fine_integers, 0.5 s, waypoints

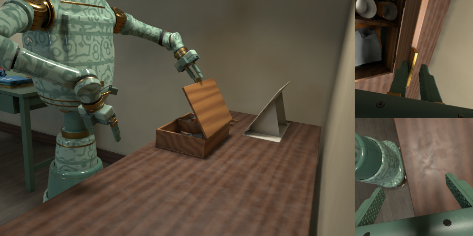R 365 -236 157, -2 44 -90, 100 -1 -3, 101. L 485 280 310, 68 -1 -74, 74 1 68, 19. Base. Camera 1009 -1023 516, -41 87 -28, 89 44 7
36471,-23609,15666,-19723,-19501,-4273,10101,48479,27952,30991,17813,17877,6889,1946,0,0,0

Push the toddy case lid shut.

36467,-23602,15659,-19735,-19507,-4260,10101,45169,27872,28591,17205,17250,7601,1935,-2,12,0
